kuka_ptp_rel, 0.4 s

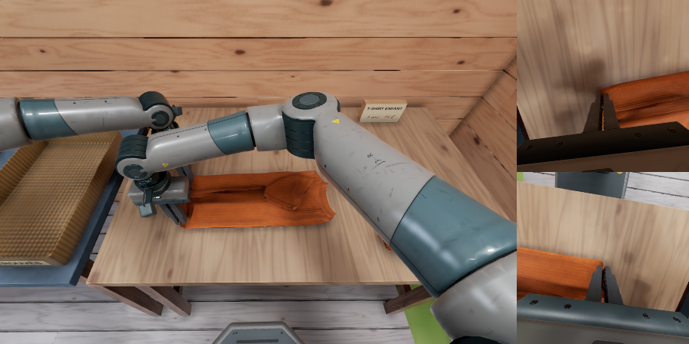R joints 79 -14 -101 83 -100 85 -82, 457 211 833, 0 -7 -100, -1 100 -7, 6. L joints 83 41 -102 100 84 -71 -119, 605 212 834, 0 -7 -100, 1 -100 7, 5. Torso joints 721. Base. Camera 133 1 1440, 63 -2 -78, -2 -100 0

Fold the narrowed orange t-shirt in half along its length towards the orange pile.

R: PTP_REL {A1 2.69, A2 3.31, A3 2.64, A4 5.95, A5 1.42, A6 0.82, A7 2.39}
R: GRIP(6.2)
L: PTP_REL {A1 3.95, A2 -2.59, A3 -0.48, A4 -0.04, A5 2.63, A6 -3.58, A7 2.13}
L: GRIP(0.0)
